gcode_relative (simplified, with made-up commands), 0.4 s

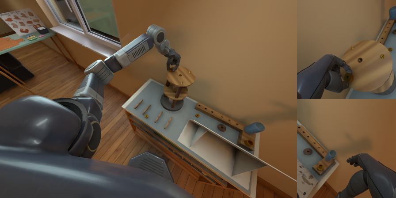R 392 -572 301, 0 0 -100, 100 0 0, 96, tips 15 -12 123, 21 106 124, 4 106 125, -13 107 122, -28 104 102. L 624 96 323, 0 0 -100, -74 68 0, 4, tips 3 -33 124, 27 -60 126, 7 -45 69, -10 -42 62, -21 -41 56. Base. Head 23 55. Camera 100 27 724, 53 23 -82, 39 -92 0

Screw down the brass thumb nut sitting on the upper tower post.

T2 G91 G1 X0.0 Y0.0 Z0.0 A0.0 B0.0 C0.0 S7.8
T2 M100 (thumb) -6.3 15.4 1.9
T2 M100 (index) 5.5 -14.4 3.1
